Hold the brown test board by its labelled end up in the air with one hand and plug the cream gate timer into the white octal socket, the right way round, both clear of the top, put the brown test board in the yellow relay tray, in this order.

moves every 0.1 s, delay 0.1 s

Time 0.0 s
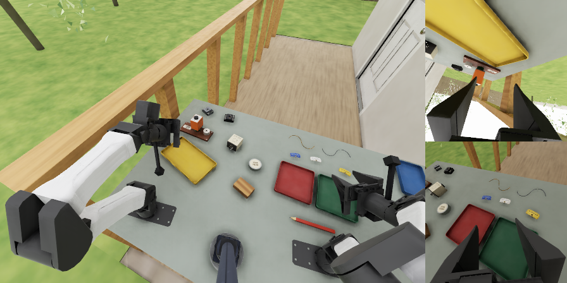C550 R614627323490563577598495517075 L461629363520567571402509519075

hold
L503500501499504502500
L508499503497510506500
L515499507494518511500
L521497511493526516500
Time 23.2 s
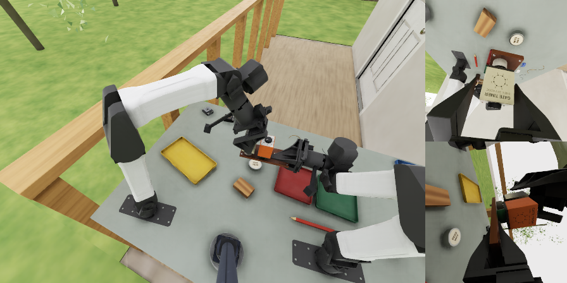C550 R551616334410504544494400498010 L538603337564574479534497594075

L499499501501501496491
L499499500
L497498500500501497500
hold
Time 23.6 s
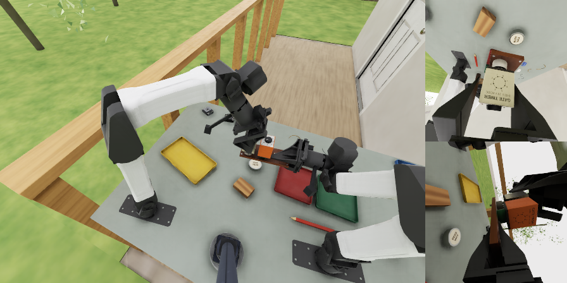C550 R551616335411504544494400498010 L538603338565573479535496594066

hold
hold
L499497500501501498470
hold
hold
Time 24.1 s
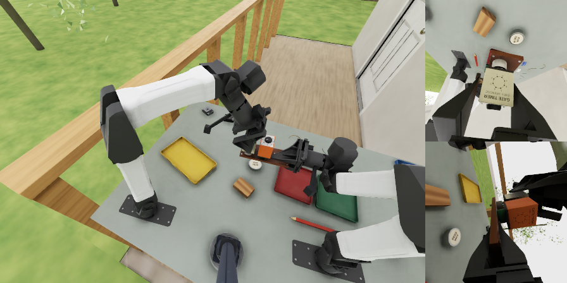C550 R551616335411504544494400498010 L537603338565572479535496594057

hold
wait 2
R500476500511497500500 L491514500497499503500
R499464498517495501500 L483531499494499509500
R498450495523493501500 L472552497491498516500
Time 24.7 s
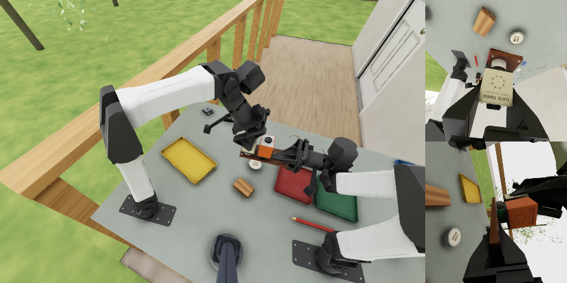C550 R551616334410504544494400498010 L537604338566572478535497594050

R497436494530492501500 L461572493489497525500
R497427491535491500500 L451587488487496533500
R496418489540490500500 L443599485486496541500
R496412487543490500500 L439606484485495546500
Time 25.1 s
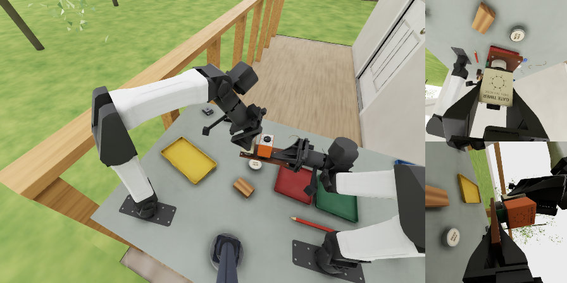C550 R550614334410504544495400497011 L536605338569568476536497593050

R495407486546489500500 L434608484484495549500
R495405485546489500500 L432608483484495550500
R495405484547489500500 L431608482484495551500
L430607482
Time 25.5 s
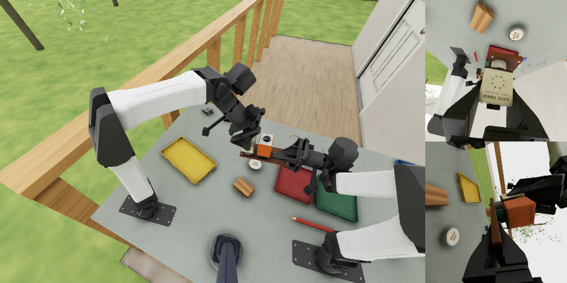C550 R550614335411504545494400497011 L536607338569568475536497593050

R495404483
hold
L430606481484494553500
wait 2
R494404482548487500500 L432603484483495553500
R494404481 L434601486483496554500
R494404480548486499500
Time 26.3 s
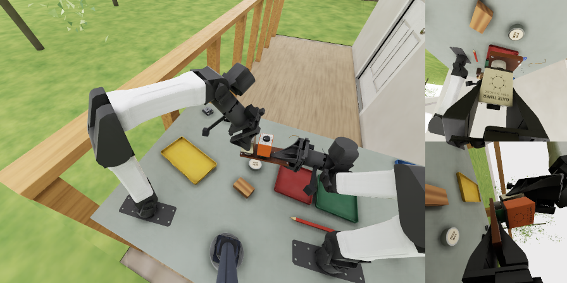C550 R550614335411503545494400497012 L536608338570567475537497593050

R494406480548486499500 L433603485484496554500
R494406480 L431603485485496553500
R494405480 L430605484
L430606484
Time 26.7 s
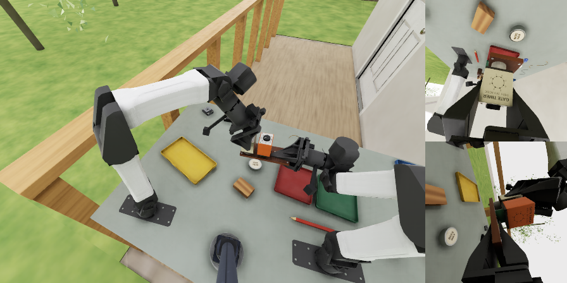C550 R551613335411503545495400496012 L536608339568568473537500593050

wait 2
R496424488538490500500 L445583486489496543500
R498443495528494501500 L460561489493497533500
R499462498519496501500 L475538492496497524500
R500480500510498501500 L489515494499498515500
R500497500501499500500 L499496496501499506500
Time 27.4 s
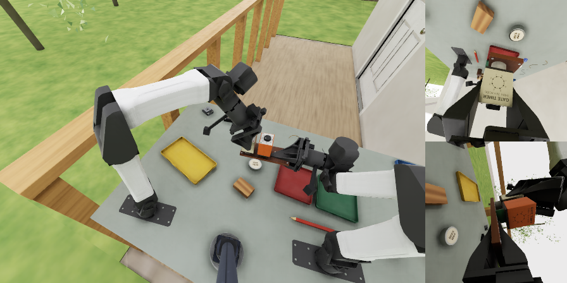C550 R551614335411503546495400496011 L537606339569568475537497593050

R500511500495501500500 L507478497502501498500
R500512501494501500500 L508474498503501494500
R501508501496501500500 L507475498502502494500
R501496503501500501500 L503487499500501497500
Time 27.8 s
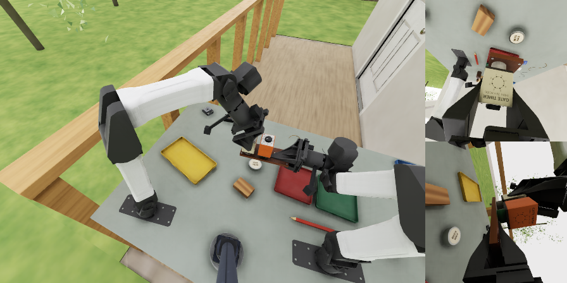C550 R551616335411505546494400499010 L538605339568569476537497593050

R501485504506499501500 L499498500498500500500
R501483504507499501500 L498500500498500500500
R500483504 L498501499
hold
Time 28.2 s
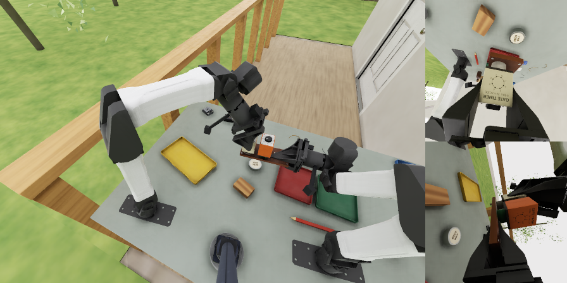C550 R551616335411504546495400499010 L537605339567570475536498593050

L499501498
R501484504 L499500498
R500488504505500500500 L503492498500501496500
R500493503503500500516 L507484498501502493500
R501494503502501500500 L508482498501502492500
hold
R500494503
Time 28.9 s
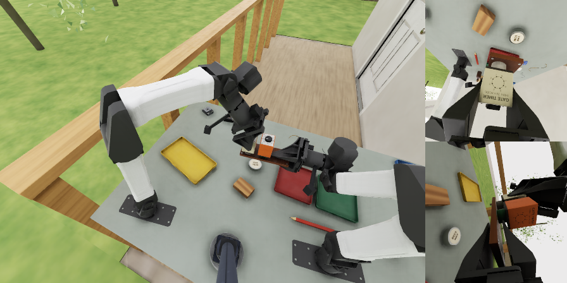C550 R551616335411504546495400499026 L538604339568569475537497593050

R501495503 L506483499
R507496501501501498500 L501485501
R512498498500501496500 L495488503501502493500
R520498495500503494500 L488489505501501494500
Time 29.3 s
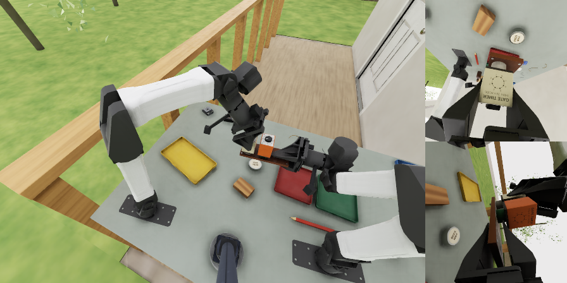C550 R551615335411504546495400499026 L537604339568569476536498593050

R525497493499504493500 L484489506501498495500
R528497491499505492500 L482489506498490499500
R528495491499505492519 L479493506495479504500
R525495491499504493500 L479497504492470509500
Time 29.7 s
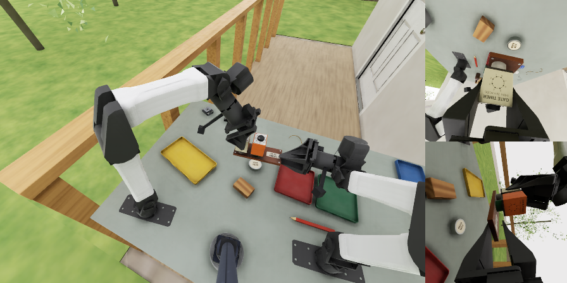C550 R559616333414513550487401502026 L531606342567571477532500595050

R520494492499503495500 L481499502490464511500
R514495493500502497500 L482499503490460511500
R509495495501501498500 L483499505491458510500
R505495498 L484499505493457508500
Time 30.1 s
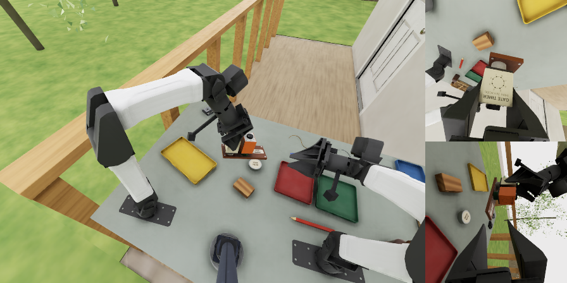C550 R566616330417520553480402506045 L523611343557582493491514599050

L484499505495457507500
L484500505496456506500
L483501505498455506500
L482503506500454505500
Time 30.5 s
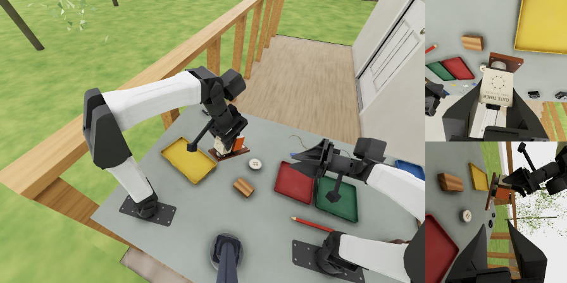C550 R567616330418521553480402506045 L515614345541590511441517579050

L480503507502454505500
L479503508505454504500
L478502509507454504500
L476503509510454504500
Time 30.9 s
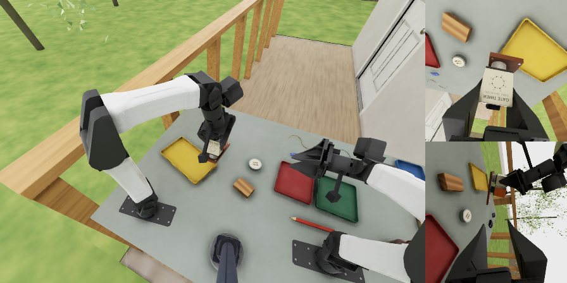C550 R567616330418521553480402506045 L507618346519594527407508537050

L474504510512454504500
L472508511515454505500
L471511512517455506500
L469512512519457506500
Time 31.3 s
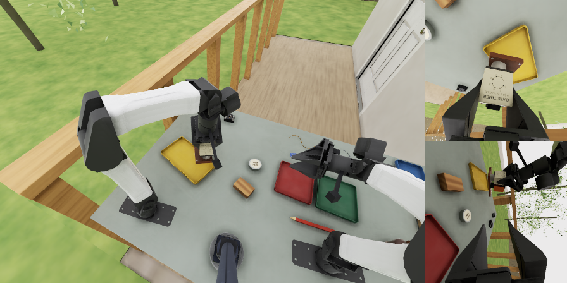C550 R567616330418521553480402506045 L499623348493592539401499484050

L469514512520460505500
L476515513518468504500
L484514513515478502500
L491510511511488502500
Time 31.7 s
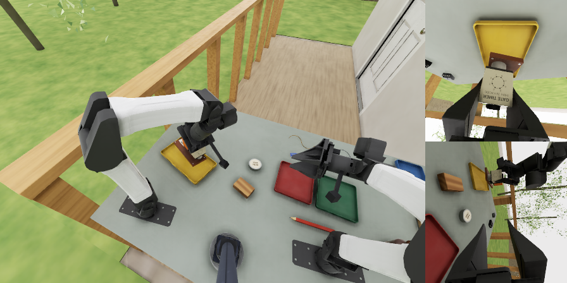C550 R567616330418521553480402506045 L489628350468583545420502440050

L493506508508494502500
hold
L495499506
L496497506505500503500
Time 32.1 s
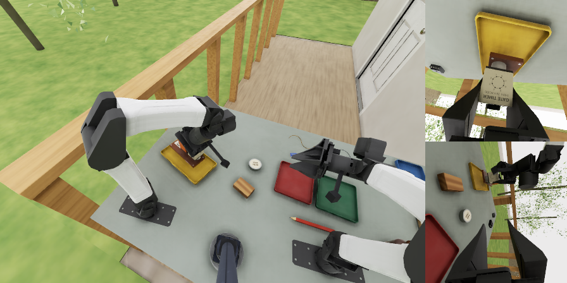C550 R567616330418521553480402506045 L488632352463581546428506431050

hold
hold
L496502505505501504500
L496508503505502504500
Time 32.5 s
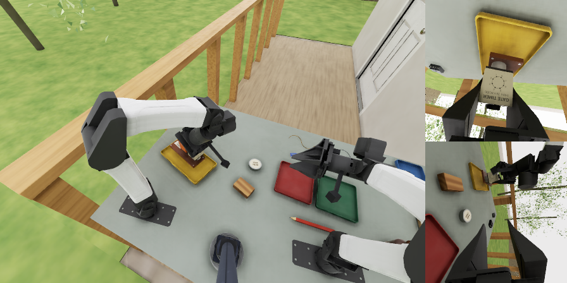C550 R567616330418521553480402506045 L488633352463581546428506431050

L496514502505502505500
L496516503
L496514504505502504500
L496511505
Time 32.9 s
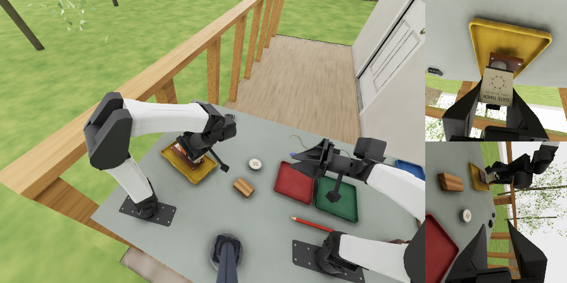C550 R567616330418521553480402506045 L488638351462580546427505432050

L496507506
L496506506
L497505505504501503500
L498505504503500503500
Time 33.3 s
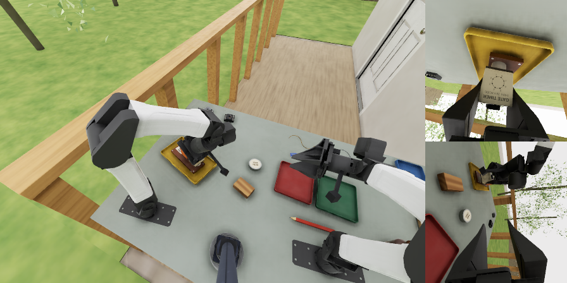C550 R567616330418521553480402506045 L488642350462580547427505432050

L498505503502500502500
L499505502501500501500
L499506501
hold
hold
L500500500500500500500
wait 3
L501500500500500500526
hold
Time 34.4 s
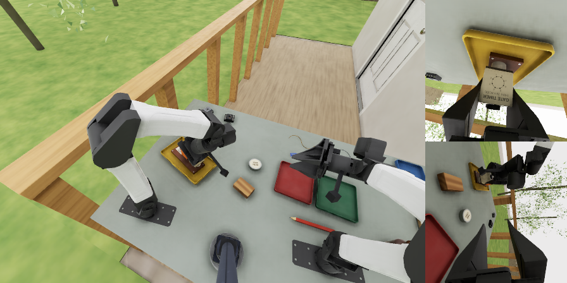C550 R567616330418521553480402506045 L488643350462580547426505432052

hold
hold
L501496501501500500500
L500485503
L499470505502501499500
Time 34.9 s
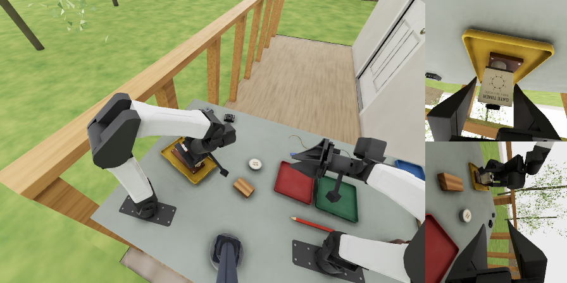C550 R567616330418521553480402506045 L488643350462580547426505432075

L501452507503504497500
L502442508504506494500
L504443508504507491500
L507451506504507489500
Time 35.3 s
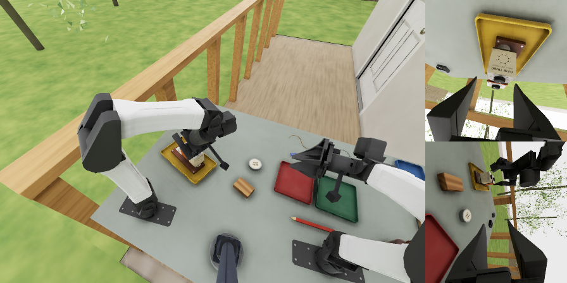C550 R567616330418521553480402506045 L488629352467580550424509436075

L510463505504507489500
L510473504503505490500
L507483503
hold
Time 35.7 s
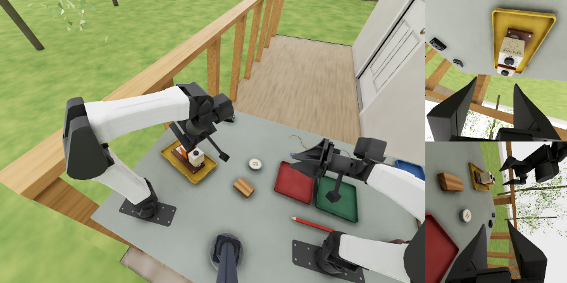C550 R567616330418521553479402506045 L491618354479581555421519442075

hold
hold
hold
hold
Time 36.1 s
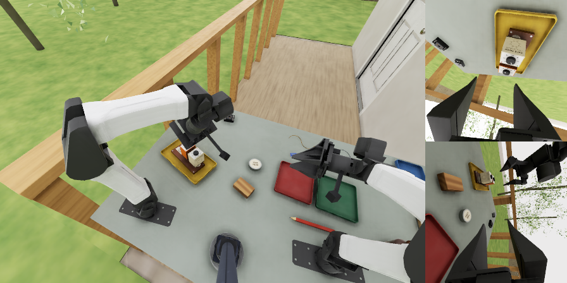C550 R567616330418521553479402506045 L491617354480581556421520442075

hold
hold
hold
hold
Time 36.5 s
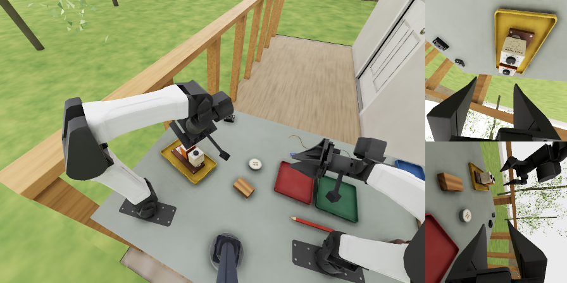C550 R567616330418521553479402506045 L491617354480581556421520442075

done
